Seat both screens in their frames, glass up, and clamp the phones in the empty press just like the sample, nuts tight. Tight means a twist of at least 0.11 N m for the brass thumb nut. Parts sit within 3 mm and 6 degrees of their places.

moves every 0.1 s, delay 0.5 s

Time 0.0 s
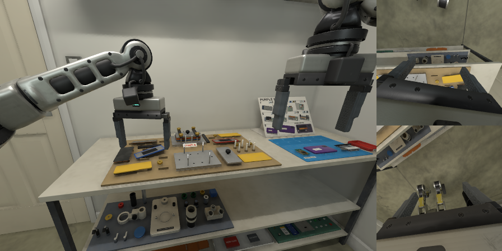C518 R562527319500600500600500491110e604505270 L473547339500600500400500509110e419521301 E505518

hold
R500498500 L500498500
R500493500e500493500 L500493500e500493500
R500485500e500485500 L500486500e500485500
R500479500e500480500 L500479500e500480500
R500475500e498478500 L500475500e501477500
R500476500e498478500 L500476500e501478500
R500479500e499480500 L500479500e501480500
R500482500e500482500 L500482500e500482500
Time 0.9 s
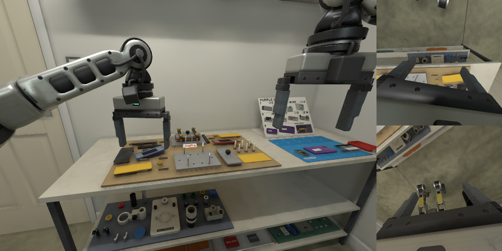C518 R562527319500600500600500491110e604506270 L473546339500600500400500509110e419521301 E505518

R500482500e500482500 L500482500e500482500
R500483500e501482500 L500483500e499482500
R500481500e501481500 L500481500e500481500
R500480500e500480500 L500480500e500480500
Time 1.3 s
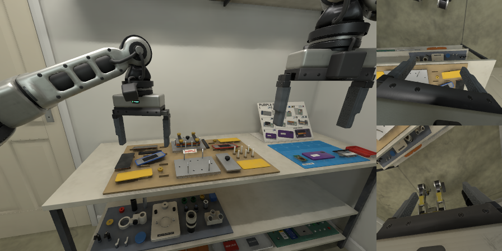C518 R562525319500600500600500491110e603505270 L473545339500600500400500509110e419521301 E505518

R500480500e500480500 L500480500e500480500
R500481500e500480500 L500481500e500480500
R500482500e501481500 L500482500e499481500
R500486500e503482500 L500486500e498483500
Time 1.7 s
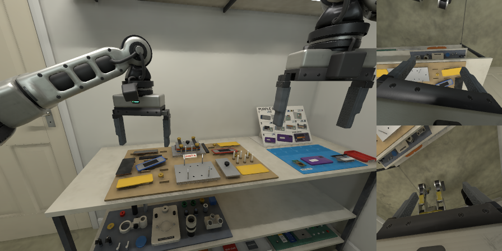C518 R562525319500600500600500491110e603505270 L473545339500600500400500509110e419521301 E505518

Re502490500 L500493500
R500499500
hold
hold
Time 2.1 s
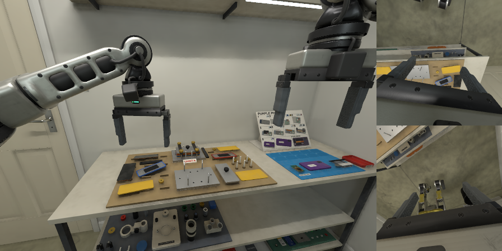C518 R562525319500600500600500491110e603505270 L473545339500600500400500509110e419521301 E505518

hold
hold
B500500494
L500500500 B500500479
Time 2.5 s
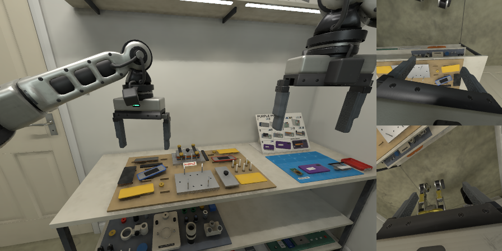C518 R562527319500600500600500491110e604505270 L473547339500600500400500509110e419521301 E505518

R501500500 L501500500 B500500461
L502500500 B500500447
R502500499 B500500440
B500500440
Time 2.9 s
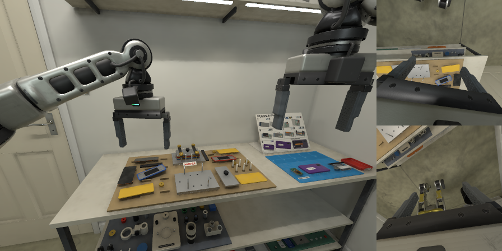C518 R562527319500600500600500491110e604505270 L473546339500600500400500509110e419521301 E505518

B500500446
B500500457
R499500501 B500500473
B501500490
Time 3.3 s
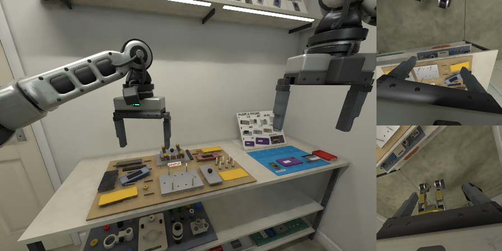C518 R562527319500600500600500491110e603505272 L473546339500600500400500509110e417521299 E505518

R498500501 L498500500 B507500500
B516500502
B527500500
B536500499
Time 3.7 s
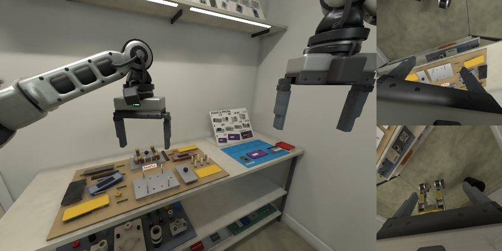C518 R562527318500600500600500491110e604505270 L473546339500600500400500509110e419521302 E505518

B544500499
B552500499
B558500500
B562500500
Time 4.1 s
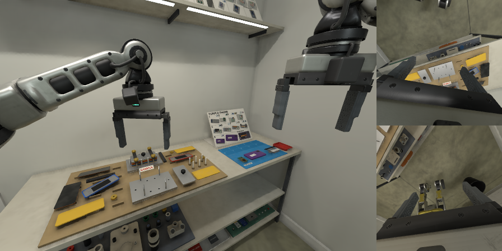C518 R562527319500600500600500491110e604505269 L473546339500600500400500509110e419521300 E505518

B564500499
B566500499
B566500499
B564500500
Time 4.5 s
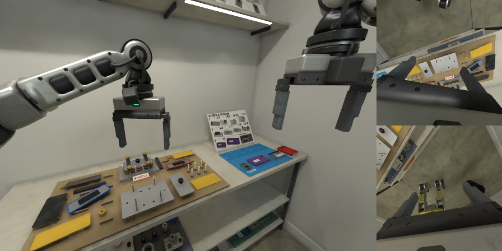C518 R562527319500600500600500491110e604505267 L473546339500600500400500509110e418521298 E505518

B561500500
B556500499
B550500499
B542500500
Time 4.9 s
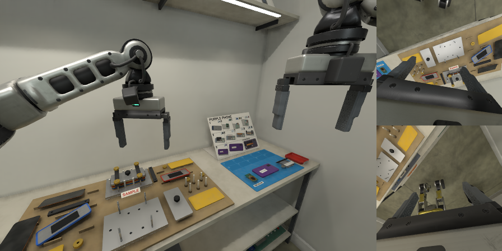C518 R562527319500600500600500491110e604505266 L473546339500600500400500509110e418521298 E505518

B534500500
B525500500
B515500500
hold
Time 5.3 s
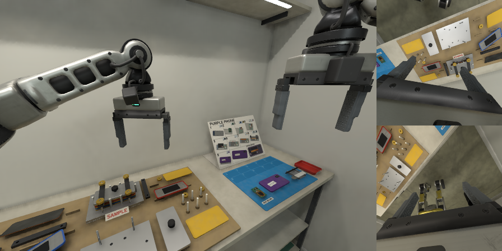C518 R562527319500600500600500491110e604505267 L473547339500600500400500509110e418521298 E505518

B500500505
B499500515
B500500525
R499500501 B501500535
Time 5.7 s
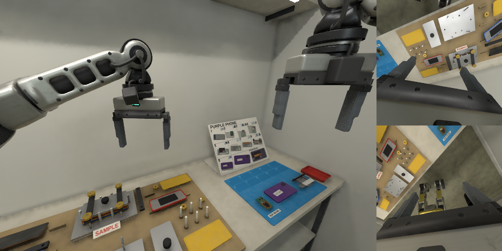C518 R562527319500600500600500491110e604505269 L473547339500600500400500509110e419521300 E505518

R499500500 L499500500 B501500543
B501500551
R499500500 B500500558
B500500565
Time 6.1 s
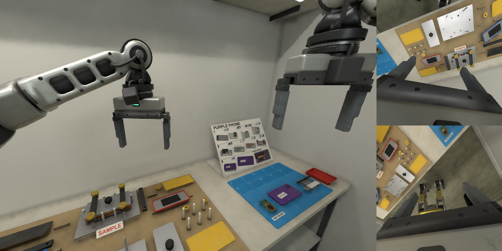C518 R562527319500600500600500491110e604505270 L473546339500600500400500509110e419521302 E505518

L499500499 B500500570
B500500574
B500500577
B500500578
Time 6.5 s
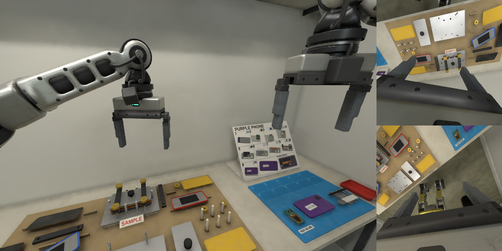C518 R562527319500600500600500491110e605505268 L473546339500600500400500509110e420521303 E505518

B500500578
B500500578
B500500576
B500500572
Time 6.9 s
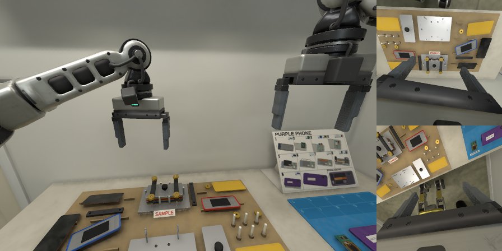C518 R562527319500600500600500491110e605505267 L473546338500600500400500509110e421521304 E505518

R500500500 B500500567
B500500562
B500500555
B500500548
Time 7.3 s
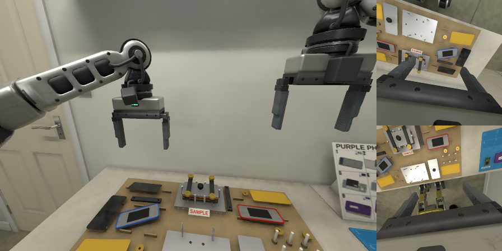C518 R562527319500600500600500491110e605505267 L473546338500600500400500509110e421521304 E505518

L501500500 B500500539
B500500530
R501500500 B500500521
L501500500 B500500511
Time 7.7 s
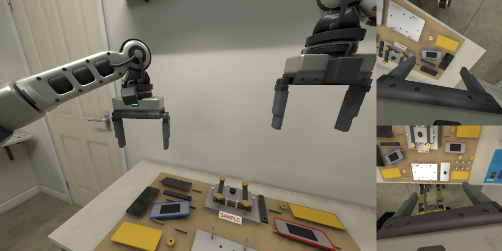C518 R562527319500600500600500491110e604505270 L473546338500600500400500509110e418521301 E505518

R501500499
hold
hold
L500500501
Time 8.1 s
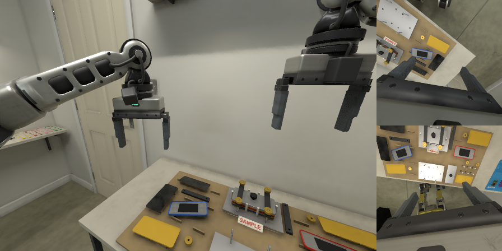C518 R562527319500600500600500491110e604505269 L473546338500600500400500509110e419521302 E505518

hold
hold
hold
E496509
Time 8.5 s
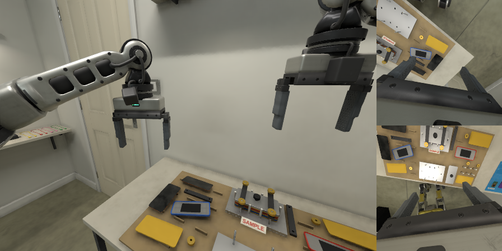C518 R562527319500600500600500491110e604505270 L473546338500600500400500509110e418521301 E505518

E485533
E470565
E458592
E453602
E458591
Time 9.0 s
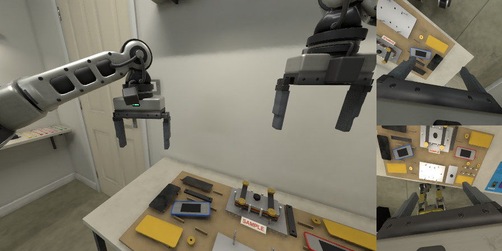C518 R562527319500600500600500491110e604505270 L473546339500600500400500509110e419521301 E505518

E471561
hold
hold
hold
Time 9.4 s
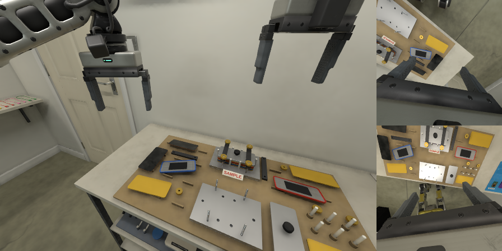C535 R550521326500600500600500504110e598499283 L459541334500600500400500496110e410515290 E498534

hold
hold
hold
hold
